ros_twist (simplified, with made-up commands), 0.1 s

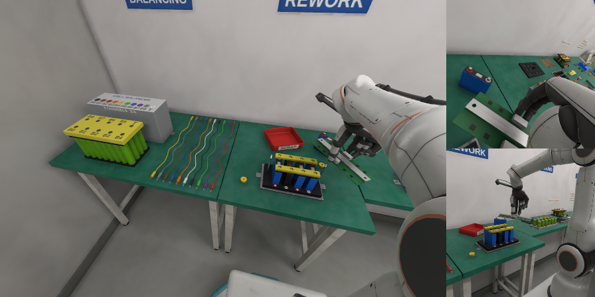R 574 -155 175, 1 0 -100, 51 -86 0, 69, tips 21 19 177, 33 109 178, 9 109 178, -14 60 80, -31 60 73. Base. Camera 22 175 626, 72 16 -67, 22 -98 0

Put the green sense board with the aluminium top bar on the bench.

twist: {linear: {x: 0.024, y: -0.168, z: -0.133}, angular: {x: 0.01, y: 0.00, z: -1.12}}
gripper: {position: 0.054}
thumb: {thumb_x: 0.000, thumb_y: 0.000, thumb_z: 0.000}
index: {index_x: 0.000, index_y: 0.000, index_z: 0.000}
middle: {middle_x: 0.000, middle_y: 0.000, middle_z: 0.000}
ring: {ring_x: 0.000, ring_y: 0.000, ring_z: 0.000}
little: {little_x: 0.000, little_y: 0.000, little_z: 0.000}
cmd_vel: {linear: {x: 0.000, y: 0.000}, angular: {z: 0.00}}
